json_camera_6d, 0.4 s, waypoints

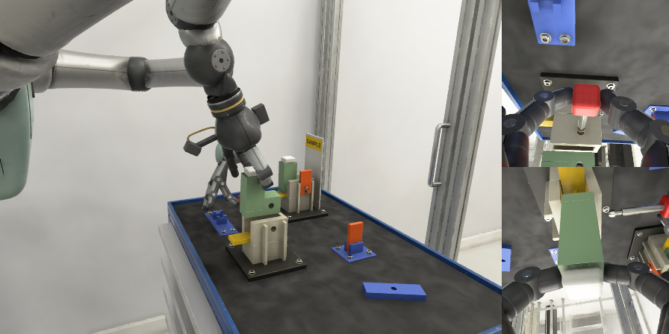R 15 25 653, 34 81 48, -38 -35 86, 24, tips 0 -23 129, 23 79 145, 0 19 131, -23 78 145. L -18 71 800, 17 97 -15, 93 -11 36, 17, tips 0 19 144, 23 -82 144, 0 -16 146, -23 -82 144. Base. Camera 370, 0 -96 -27
{"right": {"position": [0.015, 0.025, 0.653], "rotation": [-0.861, 0.473, -0.187, -0.379, -0.352, 0.856], "gripper": 0.024, "thumb": [0.000, -0.023, 0.129], "index": [0.023, 0.079, 0.145], "middle": [0.000, 0.019, 0.131], "ring": [-0.023, 0.078, 0.145]}, "left": {"position": [-0.018, 0.071, 0.800], "rotation": [-0.336, 0.205, 0.919, 0.925, -0.109, 0.363], "gripper": 0.017, "thumb": [0.000, 0.019, 0.144], "index": [0.023, -0.082, 0.144], "middle": [0.000, -0.016, 0.146], "ring": [-0.023, -0.082, 0.144]}, "base": [0.000, 0.000, 0.000]}

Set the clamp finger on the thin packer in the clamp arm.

{"right": {"position": [0.014, 0.030, 0.652], "rotation": [-0.862, 0.472, -0.184, -0.379, -0.360, 0.853], "gripper": 0.009, "thumb": [0.000, -0.010, 0.122], "index": [0.023, 0.078, 0.145], "middle": [0.000, -0.002, 0.118], "ring": [-0.023, 0.078, 0.145]}, "left": {"position": [-0.018, 0.071, 0.800], "rotation": [-0.336, 0.205, 0.919, 0.925, -0.109, 0.363], "gripper": 0.003, "thumb": [0.000, -0.003, 0.134], "index": [0.023, -0.082, 0.144], "middle": [0.000, 0.016, 0.129], "ring": [-0.023, -0.082, 0.144]}, "base": [0.000, 0.000, 0.000]}
